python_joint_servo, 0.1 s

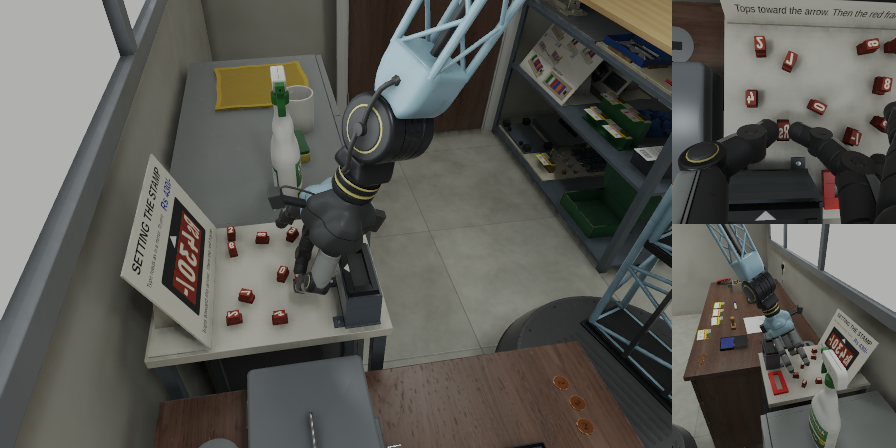R joints 7 50 -9 106 -114 -2 -149, 786 -198 60, 38 -16 -91, -31 -95 4, 8, tips 0 -17 175, 30 106 171, 0 14 178, -30 107 170. Torso joints 604. Camera 931 253 598, -30 -67 -68, -91 41 -1
arm.servo_j([0.127, 0.874, -0.150, 1.843, -1.993, -0.037, -2.604])
arm.gripper.move(0.008)
arm.move_thumb(0.000, -0.017, 0.175)
arm.move_index(0.030, 0.106, 0.171)
arm.move_middle(0.000, 0.014, 0.178)
arm.move_ring(-0.030, 0.107, 0.170)
torso.move(0.604)

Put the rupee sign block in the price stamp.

arm.servo_j([0.145, 0.785, -0.131, 1.935, -2.007, -0.024, -2.621])
arm.gripper.move(0.000)
arm.move_thumb(0.000, -0.010, 0.173)
arm.move_index(0.030, 0.100, 0.174)
arm.move_middle(0.000, 0.003, 0.173)
arm.move_ring(-0.030, 0.099, 0.175)
